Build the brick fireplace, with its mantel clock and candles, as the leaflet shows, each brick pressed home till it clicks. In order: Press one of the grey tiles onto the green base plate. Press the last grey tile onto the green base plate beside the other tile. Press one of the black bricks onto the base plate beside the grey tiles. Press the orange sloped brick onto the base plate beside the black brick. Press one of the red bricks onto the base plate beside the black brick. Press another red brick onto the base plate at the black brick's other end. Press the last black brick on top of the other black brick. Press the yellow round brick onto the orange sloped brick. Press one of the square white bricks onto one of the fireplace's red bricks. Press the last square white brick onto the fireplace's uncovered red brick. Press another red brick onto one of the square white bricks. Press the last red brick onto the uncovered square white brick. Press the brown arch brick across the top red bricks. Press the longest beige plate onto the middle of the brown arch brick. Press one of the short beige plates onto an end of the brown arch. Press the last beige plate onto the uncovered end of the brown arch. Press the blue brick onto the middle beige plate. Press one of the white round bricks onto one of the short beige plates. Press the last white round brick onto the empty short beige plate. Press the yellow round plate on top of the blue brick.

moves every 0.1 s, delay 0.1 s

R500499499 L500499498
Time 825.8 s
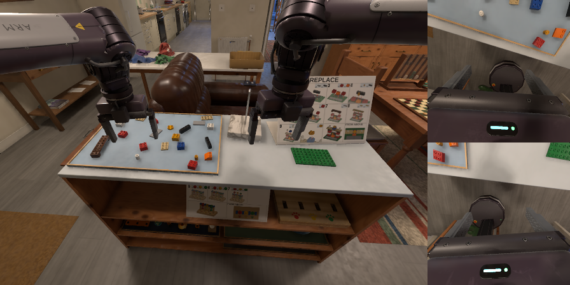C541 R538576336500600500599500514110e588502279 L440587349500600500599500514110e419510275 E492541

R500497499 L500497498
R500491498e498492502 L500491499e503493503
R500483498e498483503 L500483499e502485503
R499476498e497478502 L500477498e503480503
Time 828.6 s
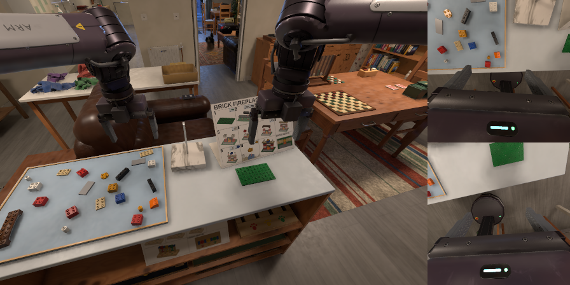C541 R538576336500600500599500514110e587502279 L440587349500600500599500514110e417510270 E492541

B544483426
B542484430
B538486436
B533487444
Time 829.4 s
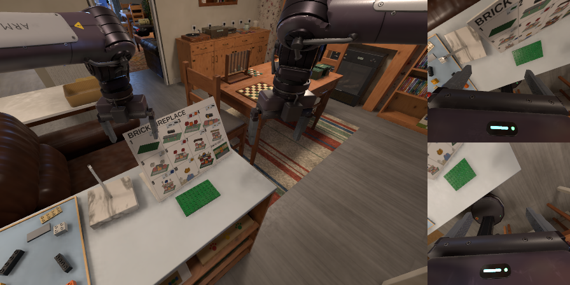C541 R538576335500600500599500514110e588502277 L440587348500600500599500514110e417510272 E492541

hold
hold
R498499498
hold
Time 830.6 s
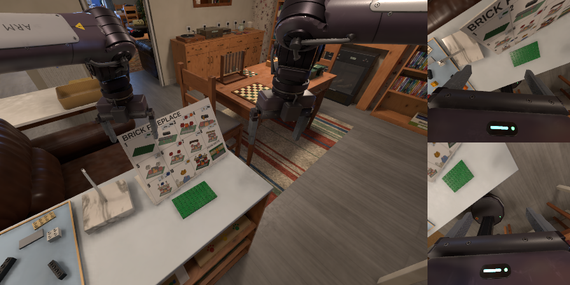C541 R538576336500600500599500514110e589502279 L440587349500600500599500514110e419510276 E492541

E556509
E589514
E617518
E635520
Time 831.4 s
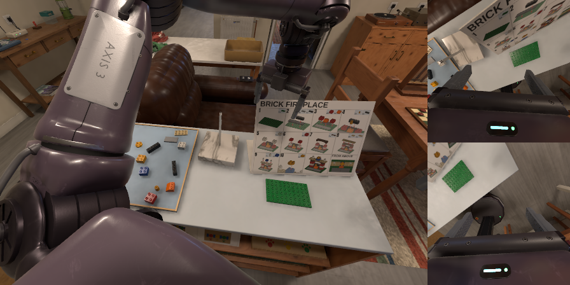C549 R607573271500600500576500435110e598499196 L553584353500600500576500435110e484507322 E541549

E546507
hold
hold
hold
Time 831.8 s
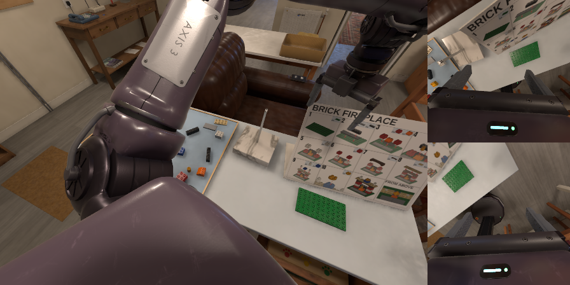C550 R614573247500600500560500420110e589499176 L579584340500600500560500420110e504506323 E554550

hold
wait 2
R506500493500501499500e498498500
R514501485500503499500e495496495
R520501476500504498500
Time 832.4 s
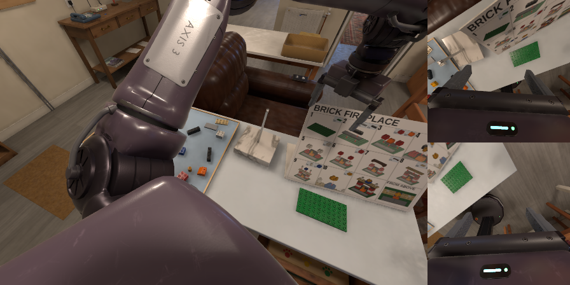C551 R617573245501600500559499419110e588498175 L579584339500600500560500420110e504506323 E554550

R523501471501504498500
R521502472501504498500e498502488
R517502476500504499500e494497493
R511501483500503499500
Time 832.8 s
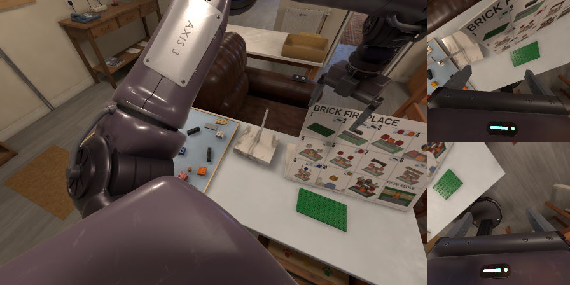C550 R626574234503600501553499416110e586499168 L579584339500600500560500420110e504506324 E554550

R507500489
R503500494
hold
hold
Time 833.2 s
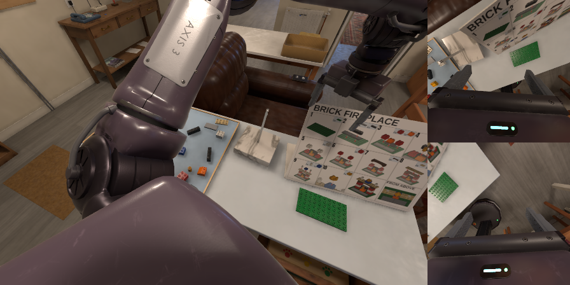C550 R630574230503600501552499415110e585498166 L579584339500600500560500420110e504506324 E554550

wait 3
R497499499
R496498499
R497498500
hold
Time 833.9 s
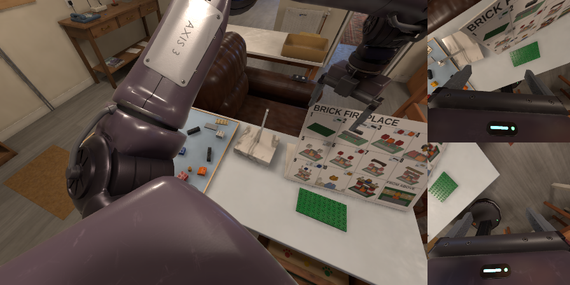C550 R629574229503600501552499415110e585498165 L579584339500600500560500420110e504506323 E554550

hold
L491511499500500500460
L482524497500499500460
L474535496500499500460
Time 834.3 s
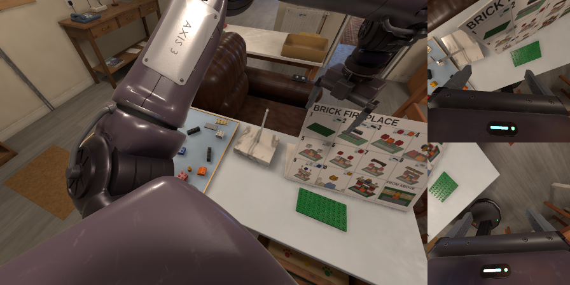C550 R629574230503600501552499415110e585498166 L577587339500600500560500420110e503507325 E554550

L470541496500499499460
L468545495500498499460e479517522
L468545494500498500467e482521521
L469544494e483528522
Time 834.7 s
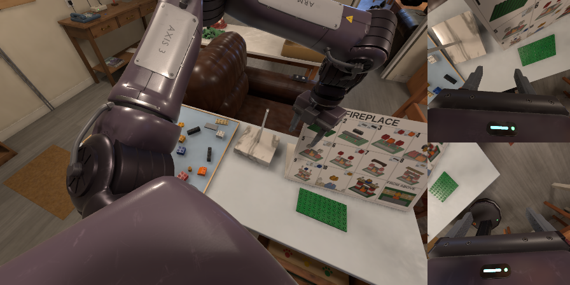C551 R629574229503600501552499415110e585498165 L565606336500600500562500421057e493513335 E554550

L469544495500498500500e482532522
L466542498e479531519
L462539501500499500500e474531517
L458534505500499500500e469529514
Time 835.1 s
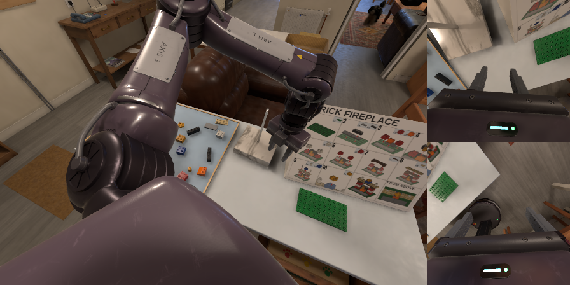C551 R629574229503600501552499415110e585498165 L550625335500600500563500423045e484526344 E554550

L455528510500498500500
L452520516500498500500
L452512520
L452506523500499500500e449520497
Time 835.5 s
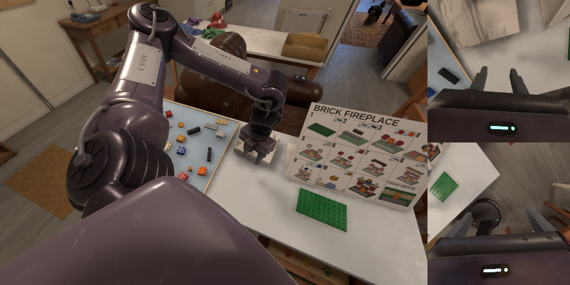C551 R629574229503600501552499415110e585498165 L531636341500600500565500424045e466537349 E554550

L451503525500498500500
L451501526500498500500
L452500525
L452501525500498501500
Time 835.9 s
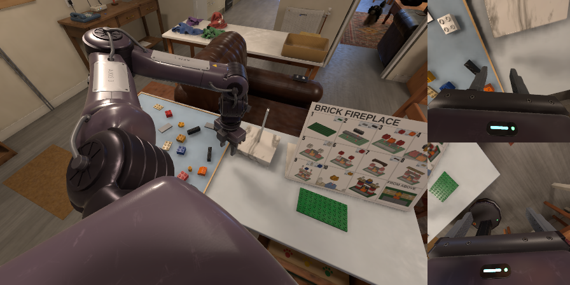C551 R629573230503600501552499415110e585498165 L510637352501600500567499426045e442546345 E554550

L453501525
L453501526501498500500e468515480
L452501527e473507481
L452502528500498501500e480499485
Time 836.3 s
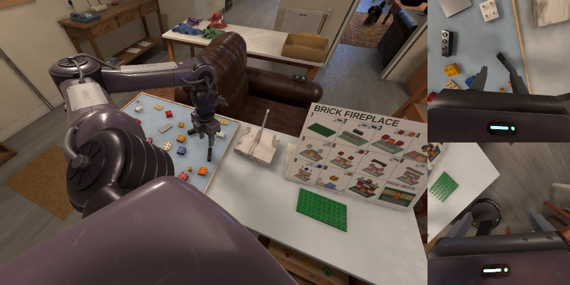C551 R629574230503600501552499415110e586499165 L489639363501600500569499428045e424557335 E554550

L454503528e486496489
L456503529501499500500e488492491
L456503530501498500500e492491493
Re500499502 L456503531e498489498
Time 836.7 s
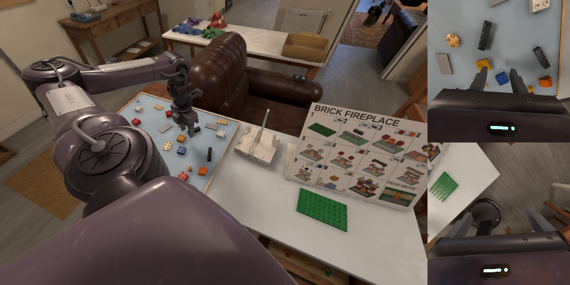C551 R630574230503600501552499415110e586498166 L468640376500600500570499429045e417554328 E554550

L457504531501498501500e502490501
L457507530
L460508530500499500500
R500500498 L466511524500499500500
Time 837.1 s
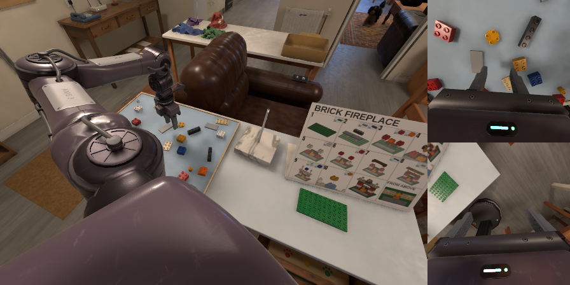C551 R630574230503600501552499415110e586498166 L449643390500600500572500431045e416551328 E554550

L474512518501499500500
L485510510501499500500
L492508503
L498504500
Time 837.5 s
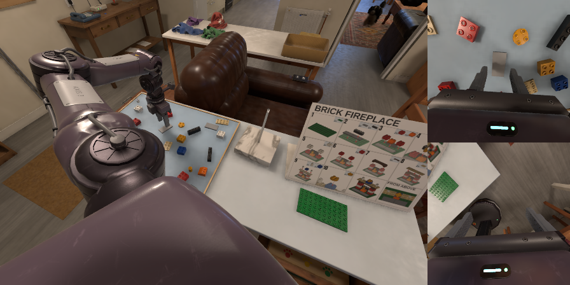C551 R630574229503600501552499415110e586498165 L439648397500600499573499432045e420551331 E554550

hold
hold
hold
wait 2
L500498497
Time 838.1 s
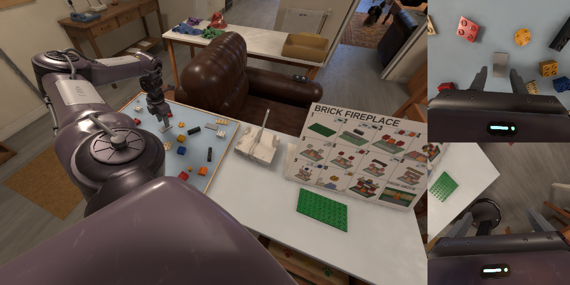C551 R630574229503600501552499415110e586498165 L439649398500600500573500432045e420552331 E554550

hold
hold
hold
L501504499
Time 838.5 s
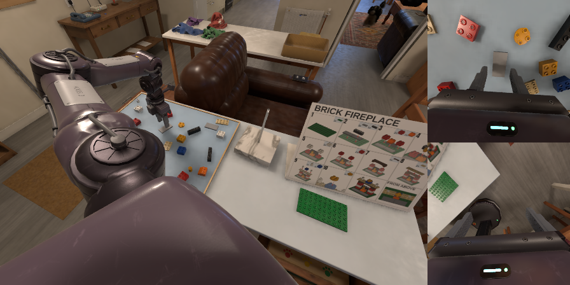C551 R630574229503600501552499415110e586498166 L439649397500600500573500432045e420551331 E554550

L502510499
L501513499
L500513499
L499510498
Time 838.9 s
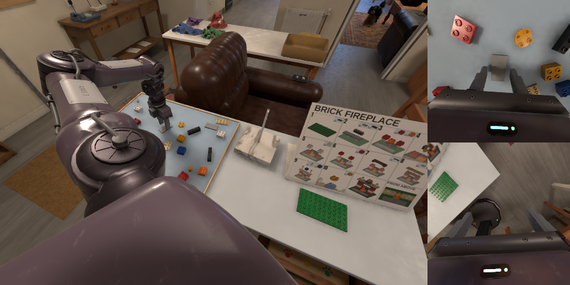C551 R630574229503600501552499415110e586498165 L440654397500600500573500432045e421552332 E554550

L500506498
hold
hold
L499499499501500500460
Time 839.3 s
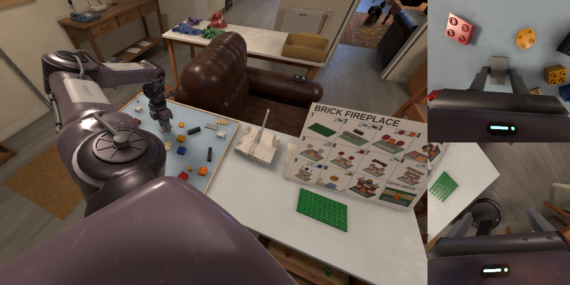C551 R630574229503600501552499415110e586498165 L440657397500600500573500432045e422552333 E554550

L500499499501500500460
L500499499500500500460
hold
L500499499500500500460
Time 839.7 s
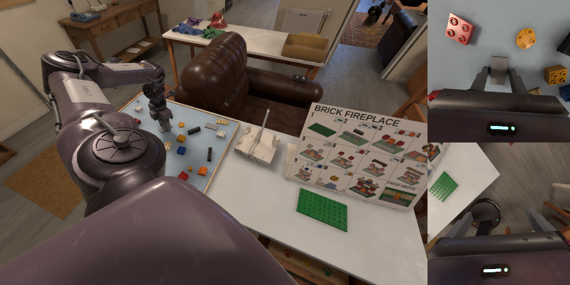C551 R630574229503600501552499415110e586498166 L440657397500600500573500432036e422552333 E554550

L500499498500500500469
hold
L499499499
hold
hold
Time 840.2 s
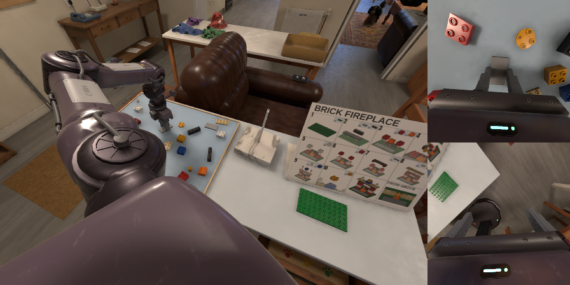C551 R630574229503600501552499415110e586498166 L440657397500600500573500432030e422552333 E554550

hold
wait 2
L505487495500502500500
L513476489500505500500
L526477480500507500500
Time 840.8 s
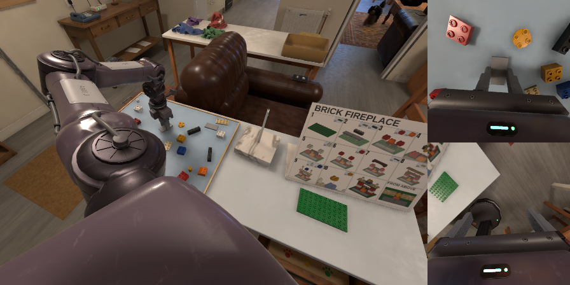C551 R630574229503600501552499415110e586498165 L441653396500600500571500430030e421552332 E554550

L538484473500509500500
L544492470500510500500
L545497469500510500500
L545499469499510500500
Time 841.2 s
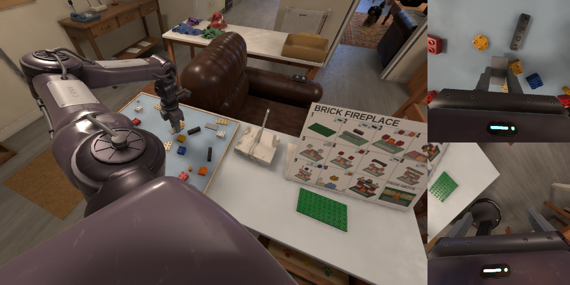C550 R630574230503600501552499415110e586498166 L458648385500600501561501421030e418550329 E554550

L545499468499510500500
L544499468500510500500
L545499468500510499500
L545499468500510499500
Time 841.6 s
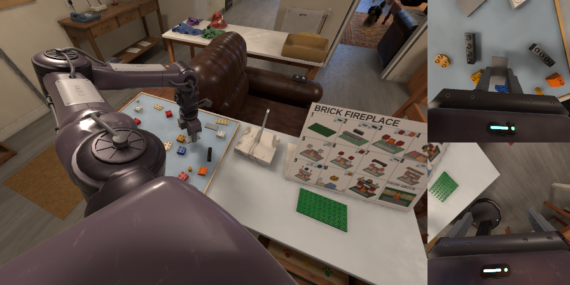C551 R630574230503600501552499415110e586498166 L478648372500600500548500412030e421551332 E554550

L544499469500510500500
L545499468500510500500
L545499469500510500500
Re501500502 L545499469500510500500e536506519
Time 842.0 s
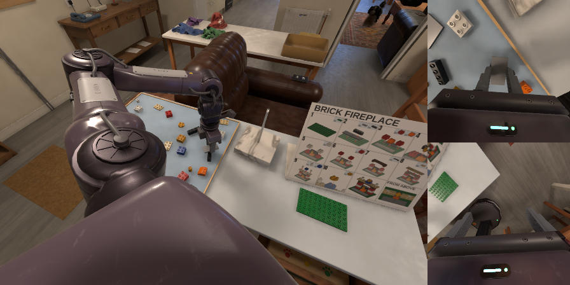C551 R630574230503600501552499415110e585498166 L498648359500600500534500406030e429554339 E554550

L544499468499509500500
L545498469500510499500
L544500468500510500500
L545499469500510500500e549504512
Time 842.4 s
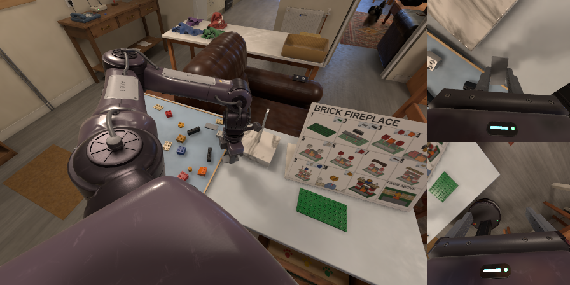C551 R629574230503600501552499415110e585498166 L518648345500600500519500402030e445557346 E554550

L545499468500510500500e553498509
L544498469500510499500e555490505
L544499469500510499500e557487501
L544499469500510500500e559489496
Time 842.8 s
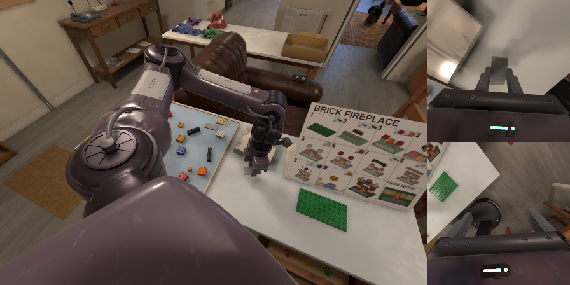C551 R629574229503600501552499415110e585498165 L538647332500600500504500400030e468556350 E554550

L544498469500510500500e557496491
L544498469500509499500e554499488
L544500469500509499500e552494483
L544499469500510499500e551493478
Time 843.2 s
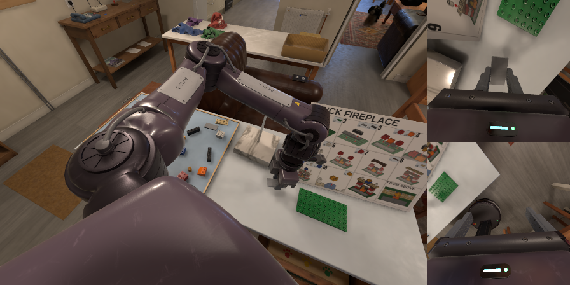C550 R629574229503600501552499415110e585498165 L558648319500600500490500401030e492553347 E554550

L544498469500510500500e550498473
L544499469500510500500e547499471
L544499469500510499500e545494465
L543500470500510499500e543494460
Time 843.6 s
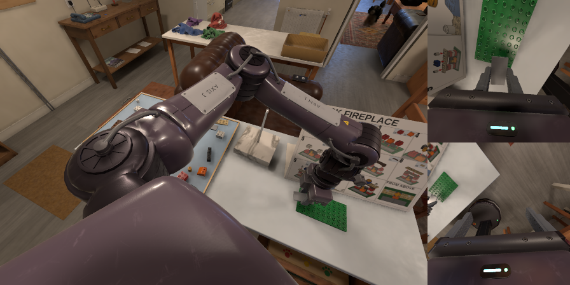C550 R629574229503600501552499415110e585498165 L578647305500600500474500403030e514551336 E554550

L541501472500510499500
L535504476500508499500
L526507481500506500500
L515508489500504499500
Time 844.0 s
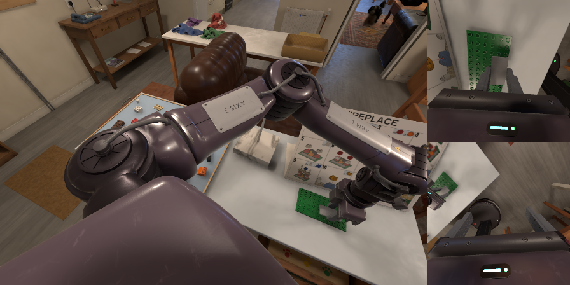C550 R629575229503600501552499415110e584498166 L595649294500600500462500408030e530551320 E554550

L505508496500502499500
L500504500
hold
hold
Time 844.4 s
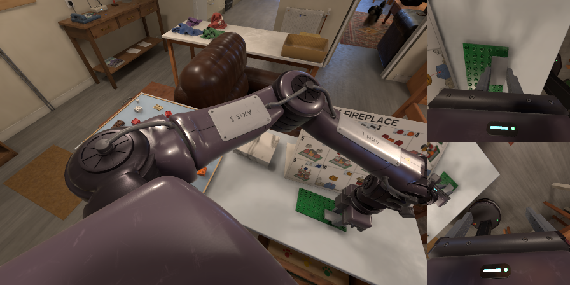C550 R629574230503600501552499415110e584498166 L598652292500600500459500409030e533553315 E554550

hold
hold
hold
L497500501
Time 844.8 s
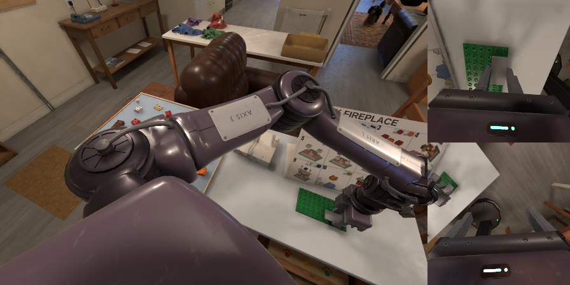C550 R629574230503600501552499415110e584498166 L598652292500600500459500409030e533553315 E554550

L497500502
hold
L498499501
L498499500
hold
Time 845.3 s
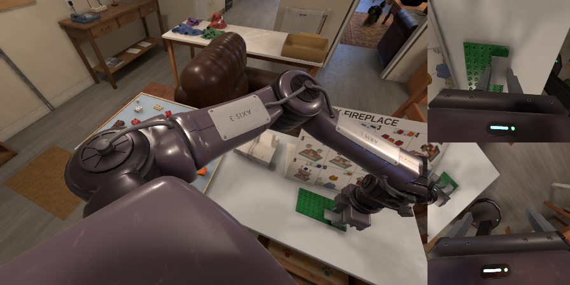C550 R629574230503600501552499415110e584498166 L598652293500600500459500409030e533553315 E554550

L498500500
L498504499500501500500
L497507498
L498506499
L498505500
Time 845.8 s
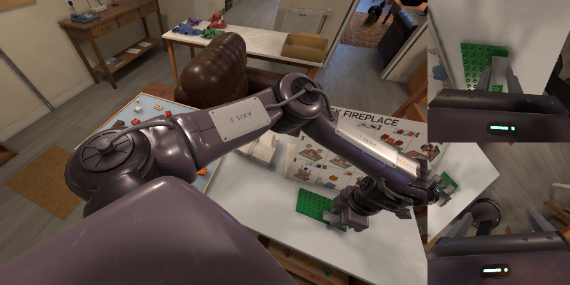C550 R629574230503600501552499415110e584498166 L598654292500600500458500409030e533554315 E554550

L498504500
L498503500
L498502501
L498502501
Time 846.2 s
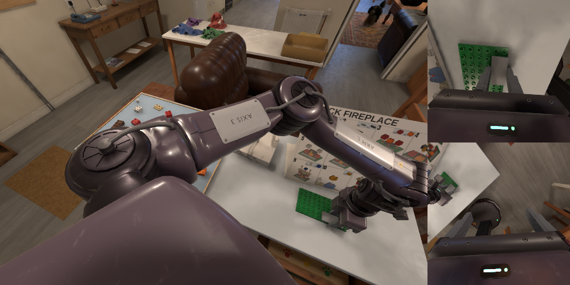C550 R629574230503600501552499415110e584498166 L598656292500600500458500409030e534556314 E554550

L499503500
L498504500
hold
hold
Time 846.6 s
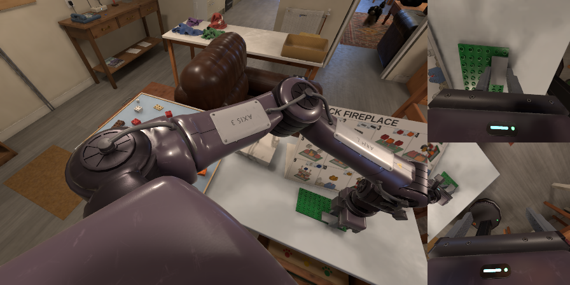C550 R629574230503600501552499415110e585498166 L598657292500600500458500409030e534556314 E554550

L498502500
L498500500500500500510
L498500500500500500507
hold
hold
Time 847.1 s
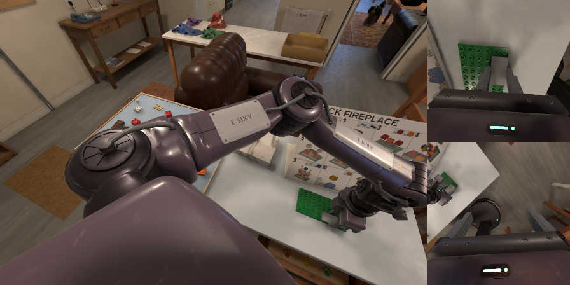C550 R629575230503600501552499415110e585498166 L598657292500600500458500409036e534556314 E554550

hold
hold
hold
hold
L499495500
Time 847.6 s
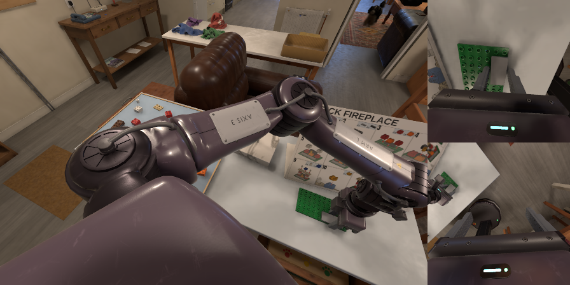C550 R629574230503600501552499415110e584498166 L598657292500600500458500409037e534556314 E554550

L499492500500500500475
L498493500
hold
hold
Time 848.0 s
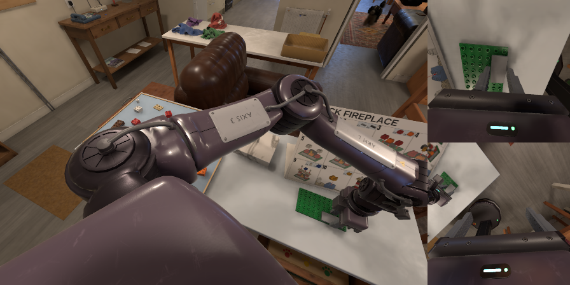C550 R629574230503600501552499415110e584498166 L598655292500600500458500409026e533555315 E554550

hold
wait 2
L498502500
L498505500
L499506501
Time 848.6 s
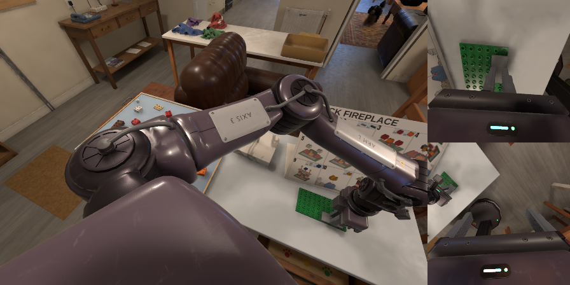C550 R629574230503600501552499415110e584498166 L598655292500600500458500409012e533555315 E554550

L499507501
L499511501
L498514501
L498514501
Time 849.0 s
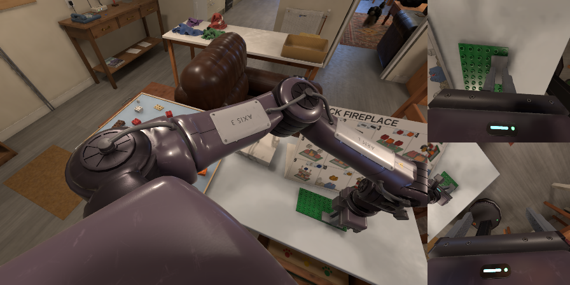C550 R629574230504600501552499415110e586498166 L599656292500600500458501409012e535556314 E554550

hold
hold
L496498502e500495502
L492486506500500500533
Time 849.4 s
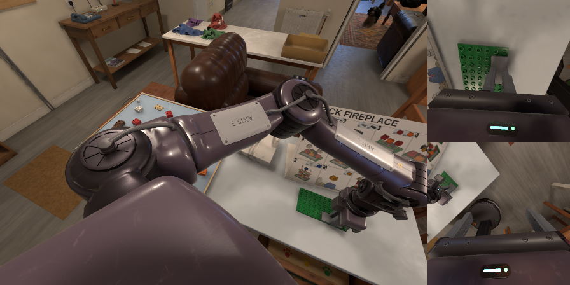C550 R630575230503600501552499415110e586498167 L599657292500600500458500409012e535557314 E554550

L479478517
L463479527500499500500
L456486534
L456493535e464491536
